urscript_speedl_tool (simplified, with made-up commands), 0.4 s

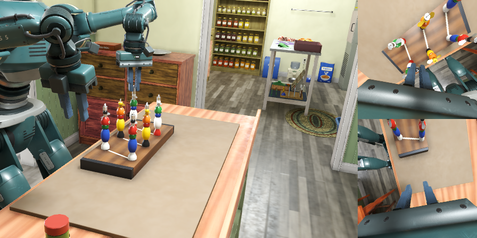R -222 269 763, 8 97 25, 96 0 -29, 30. L -133 294 1138, 1 100 1, -90 1 -43, 11. Base. Camera 508, 2 33 94, 100 -6 0

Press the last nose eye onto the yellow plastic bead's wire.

right: speedl(in_tool([0.000, 0.000, 0.000, 0.00, 0.00, 0.00]), a=5)
right: rq_move(185)
left: speedl(in_tool([0.031, 0.112, 0.017, -0.02, 0.00, 0.01]), a=5)
left: rq_move(254)
set_base([0.000, 0.000, 0.000])
